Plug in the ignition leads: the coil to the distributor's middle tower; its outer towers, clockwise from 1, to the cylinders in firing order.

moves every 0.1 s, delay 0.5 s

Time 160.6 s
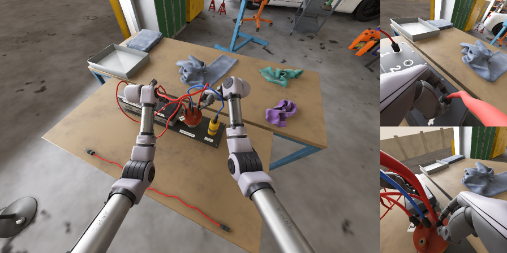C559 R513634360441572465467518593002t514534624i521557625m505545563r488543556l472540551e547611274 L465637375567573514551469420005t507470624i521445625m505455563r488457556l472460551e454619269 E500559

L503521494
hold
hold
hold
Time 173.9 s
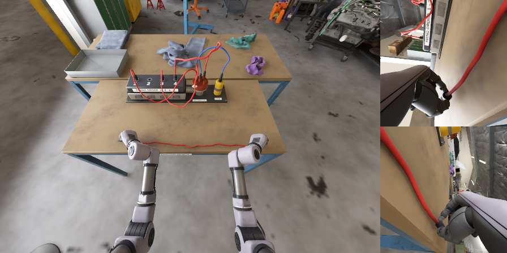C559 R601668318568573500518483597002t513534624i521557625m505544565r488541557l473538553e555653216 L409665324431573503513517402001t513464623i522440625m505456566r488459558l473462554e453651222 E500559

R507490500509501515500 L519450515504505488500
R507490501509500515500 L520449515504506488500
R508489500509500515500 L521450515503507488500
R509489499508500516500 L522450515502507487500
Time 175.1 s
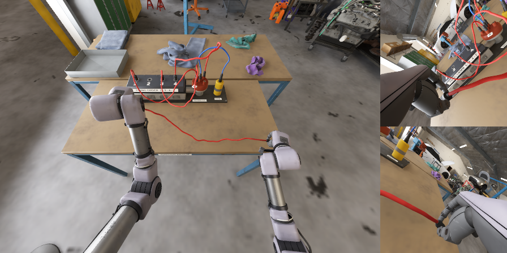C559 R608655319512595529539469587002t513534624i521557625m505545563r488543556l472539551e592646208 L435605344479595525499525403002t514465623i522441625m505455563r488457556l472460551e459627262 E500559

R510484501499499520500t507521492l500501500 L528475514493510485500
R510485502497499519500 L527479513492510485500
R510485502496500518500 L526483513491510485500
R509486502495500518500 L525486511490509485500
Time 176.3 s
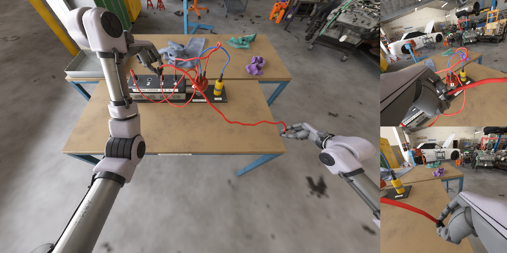C559 R618637321440577523549512586002t514534624i521557625m505545563r488543556l472540551e637596205 L471576358543589489470503405002t514465623i522441625m505455563r488457556l472460551e450590283 E500559

R501498500499500501500 L505497498499500499500
hold
L499500500
hold
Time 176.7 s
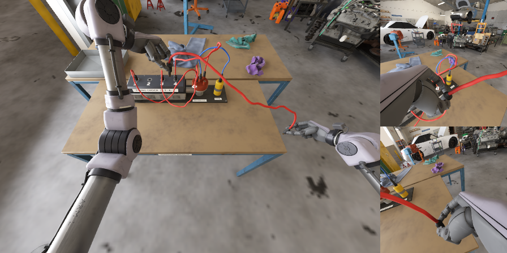C559 R620632321429567520548527583003t514534624i521557625m505545563r488543556l472540551e638594207 L481570356555580475463496407002t514465623i522441625m505455563r488457556l472460551e450585284 E500559

Rt503522492
hold
hold
hold
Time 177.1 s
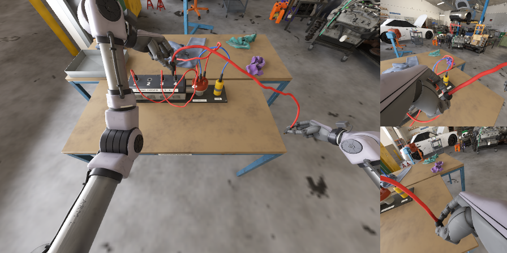C559 R620631321428567519548528583003t517533624i521557625m505545563r488543556l472540551e637594208 L482570355556579474463496407002t515465623i522440625m505455563r488457556l472460551e451585285 E500559

hold
hold
hold
hold
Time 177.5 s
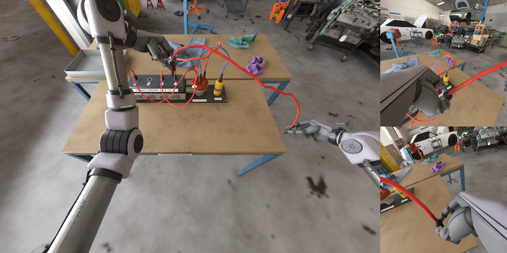C559 R620631321428567519548528583003t515533624i521557625m505545563r488543556l472540551e637594208 L482570355556579474463496407002t515465623i522440625m505455563r488457556l472460551e451585285 E500559

hold
hold
hold
hold
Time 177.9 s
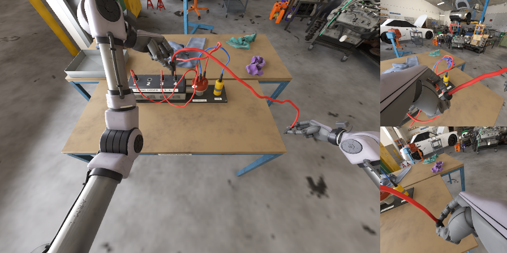C559 R620631321428567519548528583003t515533624i521557625m505545563r488543556l472540551e637594208 L482570355556579474463496407002t515465623i522440625m505455563r488457556l472460551e451585285 E500559

hold
hold
hold
hold
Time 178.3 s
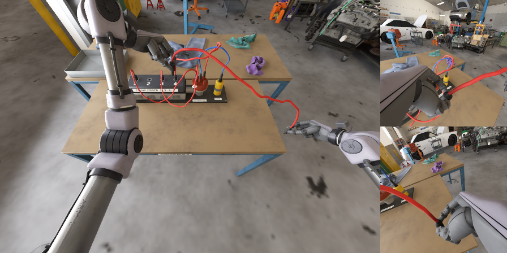C559 R620632321428567519548528583003t515533624i521557625m505545563r488543556l472540551e637594208 L482570355556579474463496407002t515465623i522440625m505455563r488457556l472460551e451585285 E500559

B503502500
B508507500
R499500502 B516515500
B523522500
B530529500
B537534500
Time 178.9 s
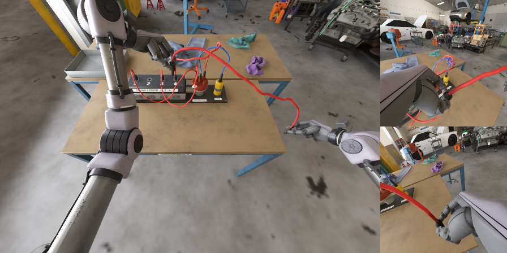C559 R620631321428567519548528583003t515533624i521557625m505545563r488543556l472540551e637594208 L482570355556579474463496407002t515465623i522440625m505455563r488457556l472460551e451585285 E500559

B541538500
B546543500
B549546499
B551548499
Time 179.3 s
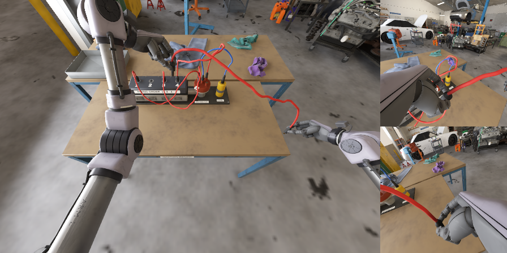C559 R620632321428567519548528583003t515533624i521557625m505545563r488543556l472540551e635595210 L482570355556579474463496407002t515465623i522440625m505455563r488457556l472460551e449585286 E500559

B551548500
B551549500
Li498520491 B549547500
B548545500
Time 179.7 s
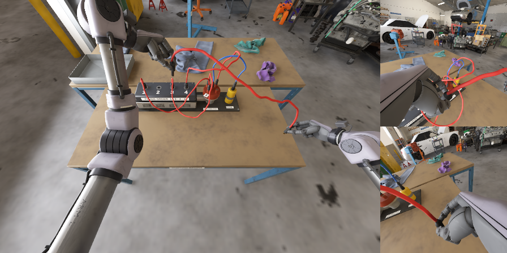C559 R620631321428567519548528583003t515533624i521557625m505545563r488543556l472540551e635595211 L482570355556579474463496407002t515465623i522440625m505455563r488457556l472460551e448585287 E500559

B544541500
B539537500
B532530500
B526524500
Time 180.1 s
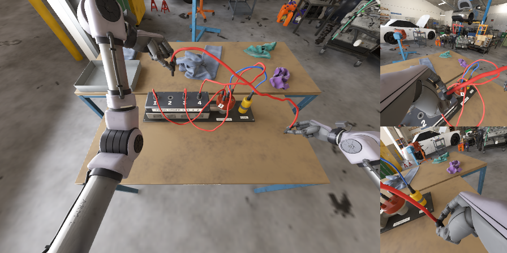C559 R620632321428567519548528583003t515533624i521557625m505545563r488543556l472540551e635595211 L482570355556579474463496407002t515465623i522440625m505455563r488457556l472460551e448585287 E500559

B519518500
B512512500
hold
hold
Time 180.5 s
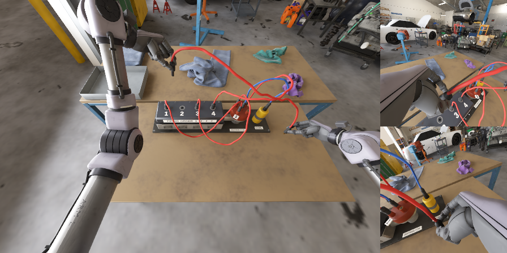C559 R620632321428567519548528583003t515533624i521557625m505545563r488543556l472540551e636595209 L482569355556579474463496407002t515465623i522441625m505455563r488457556l472460551e450585286 E500559

hold
hold
hold
hold
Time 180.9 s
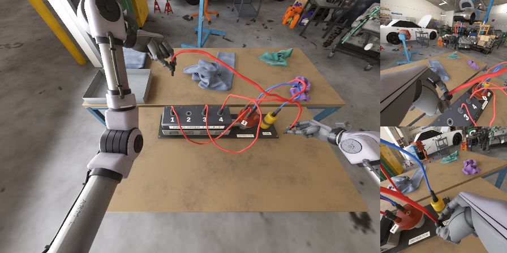C559 R620632321428567519548528583003t515533624i521557625m505545563r488543556l472540551e637595208 L482569355556579474463496407002t515465623i522441625m505455563r488457556l472460551e451585284 E500559

hold
hold
hold
hold
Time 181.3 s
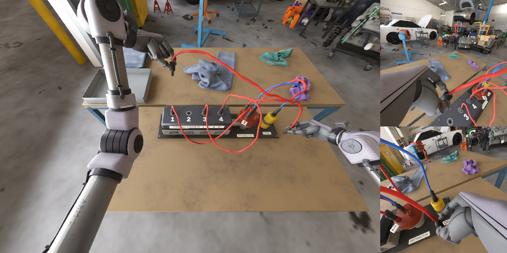C559 R620632321428567519548528583003t515533624i521557625m505545563r488543556l472540551e637595208 L482570355556579474463496407002t515465623i522441625m505455563r488457556l472460551e451585284 E500559

R492497504501502500500 L518500499497502499500
R483493508502503500500 L534502498494504497500
R476490512503504500500 L538514500490506495500
R475490513504505500500 L528530502488506494500
R474491513504505500500 L514543503489505495500
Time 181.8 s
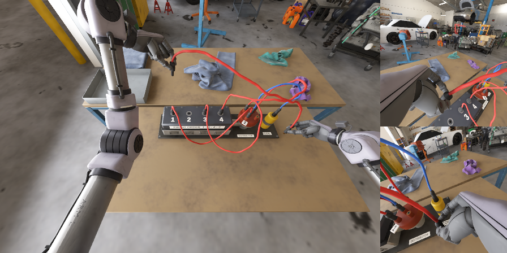C559 R620632321428567519548528583003t515533624i521557625m505545563r488543556l472540551e637595208 L482570355556579474463496407002t515465623i522441625m505455563r488457556l472460551e451585285 E500559

R473491513504505500500 L505552502491503496500
R474491515503504500500 L500555502494501497500
R475493517503504500500 L499556502495501497500
R478498520502503500500 L499554502497501498500
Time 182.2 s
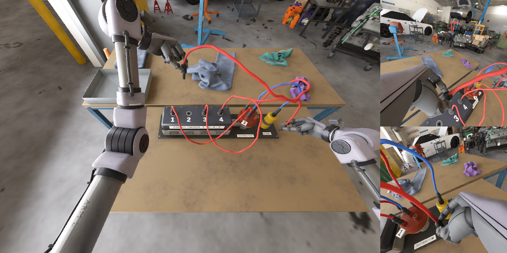C559 R612628326430566526553524581003t515533624i521557625m505545563r488543556l472540551e633604210 L495575355558572461456487411002t515465623i522441625m505455563r488457556l472460551e456583284 E500559

R480501522502502500500 L500553501498500499500
R483503522 L501550500
R487504520 L501544499499500500500
R491505518 L501537499
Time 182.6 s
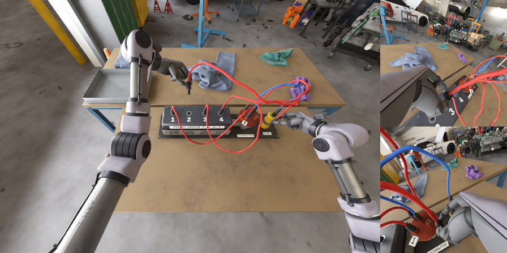C559 R601625332432565533558520579003t515533624i521557625m505545563r488543556l472540551e622619219 L497597355560564451452480415002t515465623i522441625m505455563r488457556l472460551e455592282 E500559

R493504514 L500528499
R496502507 L500515500
hold
hold
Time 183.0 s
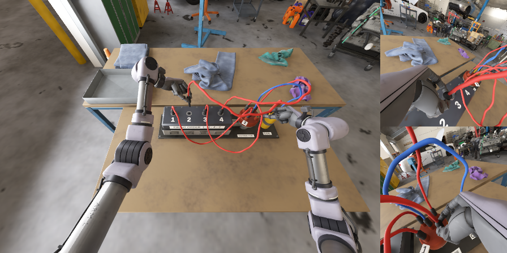C559 R594625341432564535559519578003t515533624i521557625m505545563r488543556l472540551e607630231 L497618355560562450451478415002t515465623i522441625m505455563r488457556l472460551e455600280 E500559

hold
R500500500
hold
hold
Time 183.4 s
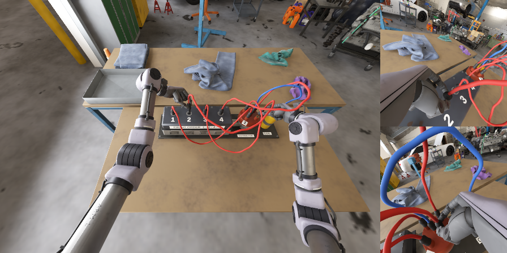C559 R592627345432565536559519578003t515533624i521557625m505545563r488543556l472540551e602631236 L497626355560562449451478416003t514466623i522440625m505455563r488457556l472460551e455602279 E500559

hold
hold
R501500500 L500500499
hold
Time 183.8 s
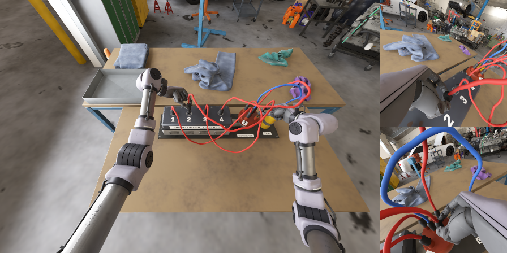C559 R592627345432565536559519578003t515534624i521557625m505545563r488543556l472540551e602632235 L497625355560562449451478415005t514468624i522440625m505455563r488457556l472460551e455602279 E500559

hold
hold
hold
hold
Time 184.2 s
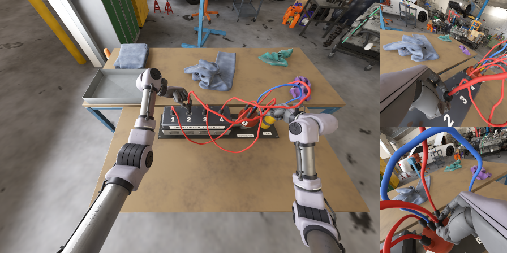C559 R592627345432564536559519578003t515534624i521557625m505545563r488543556l472540551e602631235 L497625355560562449451478415006t514469624i522440625m505455563r488457556l472460551e455603278 E500559

hold
hold
hold
hold
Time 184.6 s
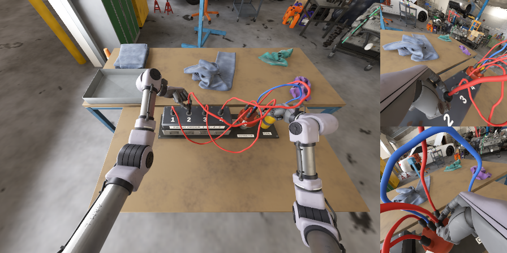C559 R592627345432565536559519578003t515534624i521557625m505545563r488543556l472540551e603631235 L497625355560562449451478415006t514469624i522440625m505455563r488457556l472460551e455603278 E500559

R500502500498500498500 L500502501501500502500
R499503500497500497500 L501503501502500504500
R499503501497500496500 L501503502502500504500t507478492i498520491
R500502501498500497500 L501503501502500504500
hold
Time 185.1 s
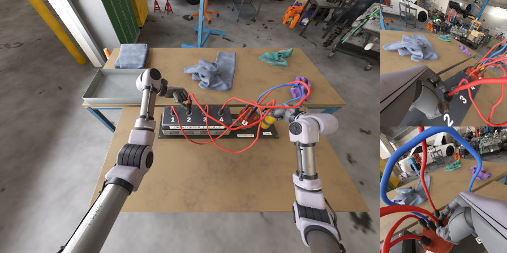C559 R592627345432565536559519578003t515534624i521557625m505545563r488543556l472540551e603631235 L497625355560562449451478415006t514469624i522440625m505455563r488457556l472460551e455603278 E500559

R500500500
L500500500
hold
hold
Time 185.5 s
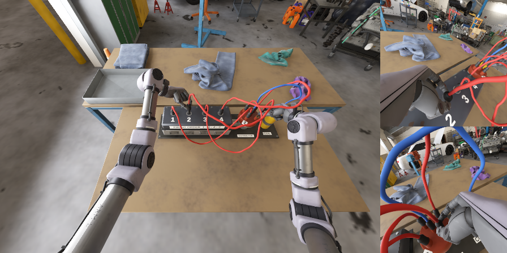C559 R592628345436569533560519578003t515534624i521557625m505545563r488543556l472540551e600632238 L497627355556567451452478415007t515469624i522439625m505455563r488457556l472460551e457603278 E500559

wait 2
R500501500499500500500 L500500500501500500500
R500502501498500499500 L499501500503500499500
R500502501 L500502500503500499500
R500502500 L500503500
R500503500 L500504500
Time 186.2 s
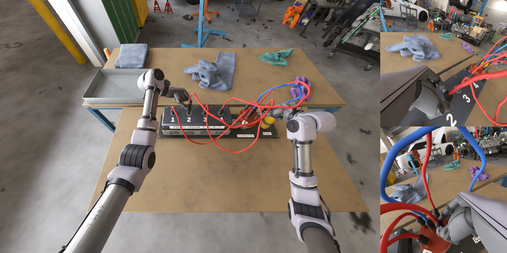C559 R592628345436569533560519578003t515534624i521557625m505545563r488543556l472540551e600632238 L497627355556567451453478415007t515469624i522439625m505455563r488457556l472460551e457603278 E500559

R500503500 L500505500
R500503500 L500505500
R500503499 L500505499
R500504499 L500506499
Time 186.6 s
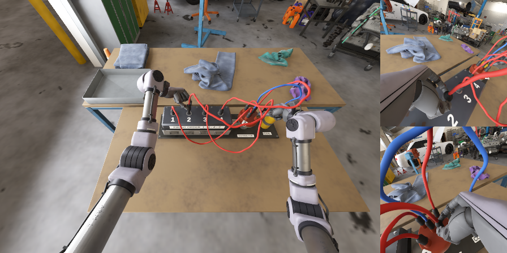C559 R592629345436570532560520577003t515534624i521557625m505545563r488543556l472540551e599632239 L497628355557568454452481414007t515469624i522439625m505455563r488457556l472460551e457605277 E500559

R500505499 L500506500
L499505500
Lt504478492
hold
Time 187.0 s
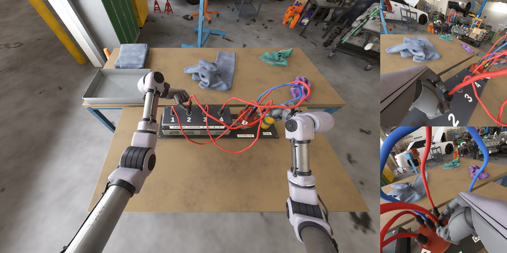C559 R592630345436570532560520577003t515533624i521557625m505545563r488543556l472540551e599632238 L497630355557568454452481414007t516469624i522439625m505455563r488457556l472460551e457606277 E500559

hold
hold
hold
hold
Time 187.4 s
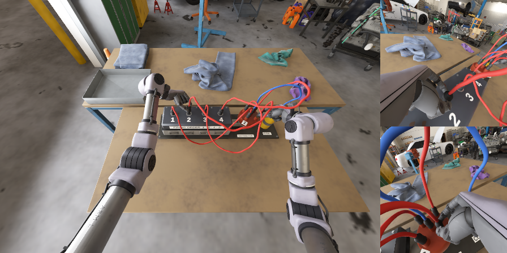C559 R592631345436570532560519577003t515533624i521557625m505545563r488543556l472540551e599633237 L497631355557568454452481414007t516469624i522439625m505455563r488457556l472460551e457606276 E500559

hold
hold
hold
R499499500
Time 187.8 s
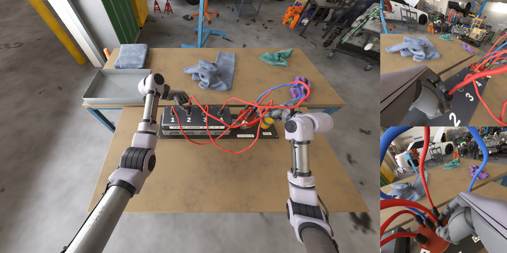C559 R592630345436570532560519577003t515533624i521557625m505545563r488543556l472540551e599633237 L497631355557568454452481414007t516469624i522439625m505455563r488457556l472460551e457606277 E500559

R499494500
R499493501500500499500
R500494501501500498500
hold
R499499499
